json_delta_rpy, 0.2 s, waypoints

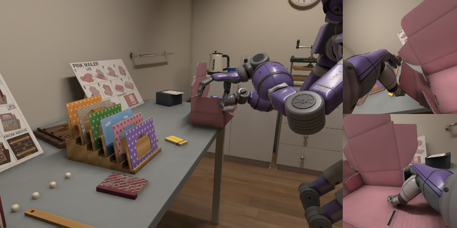R 607 -108 820, 29 77 -57, 93 -8 37, 67, tips 28 11 124, 19 95 125, 4 91 125, -13 87 122. L 561 143 945, 42 5 -91, -90 -13 -42, 73, tips 3 -2 123, 21 -90 125, 4 -90 125, -13 -90 121. Base. Camera 401 1109 1146, 31 -91 -27, -95 -32 0

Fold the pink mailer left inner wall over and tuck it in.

{"right": {"position": {"x": -1.2, "y": 4.2, "z": -10.6}, "rotation": {"roll": -1.0, "pitch": -0.2, "yaw": 0.7}, "grip": 0.78, "thumb": {"thumb_x": -13.0, "thumb_y": -8.3, "thumb_z": 0.1}, "index": {"index_x": 1.1, "index_y": -2.5, "index_z": 0.6}, "middle": {"middle_x": 0.0, "middle_y": -0.2, "middle_z": 0.0}, "ring": {"ring_x": 0.0, "ring_y": -0.2, "ring_z": 0.0}}, "left": {"position": {"x": 2.0, "y": -25.2, "z": 2.6}, "rotation": {"roll": -0.9, "pitch": 3.4, "yaw": 2.0}, "grip": 0.75, "thumb": {"thumb_x": 14.0, "thumb_y": -2.0, "thumb_z": 2.0}, "index": {"index_x": 0.0, "index_y": -0.6, "index_z": 0.0}, "middle": {"middle_x": 0.0, "middle_y": -0.7, "middle_z": 0.0}, "ring": {"ring_x": 0.0, "ring_y": -0.6, "ring_z": 0.0}}, "base": {"forward": 0.1, "left": -0.2, "turn_left": 0.0}}
